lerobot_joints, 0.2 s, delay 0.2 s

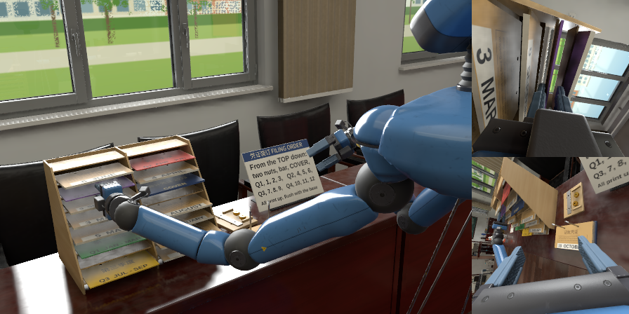R joints 4 32 121 50 -105 -150, 589 -87 1031, 49 70 -51, 25 -68 -69, 94. L joints 35 52 54 70 -38 25, 816 567 1016, 100 -1 0, 0 0 100, 20. Torso joints 501. Base. Camera -483 953 1509, 79 -53 -30, -57 -82 -3
{"right_j1.pos": 4.0, "right_j2.pos": 32.4, "right_j3.pos": 121.1, "right_j4.pos": 49.8, "right_j5.pos": -105.3, "right_j6.pos": -149.8, "right_grip.pos": 100, "left_j1.pos": 34.6, "left_j2.pos": 51.6, "left_j3.pos": 53.7, "left_j4.pos": 69.6, "left_j5.pos": -37.9, "left_j6.pos": 25.0, "left_grip.pos": 22, "t1.pos": 500.8, "forward.pos": 0.0, "left.pos": 0.0, "turn_left.pos": 0.0}

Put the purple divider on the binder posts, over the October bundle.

{"right_j1.pos": 4.0, "right_j2.pos": 32.4, "right_j3.pos": 121.1, "right_j4.pos": 49.9, "right_j5.pos": -105.2, "right_j6.pos": -149.8, "right_grip.pos": 100, "left_j1.pos": 34.4, "left_j2.pos": 52.0, "left_j3.pos": 52.9, "left_j4.pos": 69.8, "left_j5.pos": -37.6, "left_j6.pos": 24.7, "left_grip.pos": 0, "t1.pos": 500.8, "forward.pos": 0.0, "left.pos": -0.1, "turn_left.pos": 0.0}
